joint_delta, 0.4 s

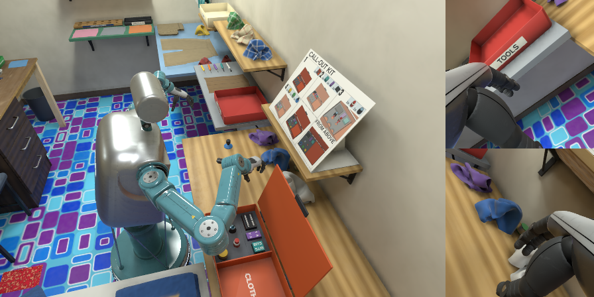R joints 116 70 -89 131 66 -59 47, 533 -218 128, 19 8 -98, 90 38 21, 54, tips 15 12 124, 21 81 126, 4 82 125. L joints 3 54 57 139 75 -107 17, 372 429 106, -1 0 -100, -100 0 1, 96, tips 15 12 123, 21 -106 124, 4 -106 125. Torso joints 147. Base. Camera 129 -948 1012, 25 70 -66, 94 -34 0

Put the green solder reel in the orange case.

R446347501397301455683501t500499500i500500500m500500500 L500500501500501500500500 B500500500
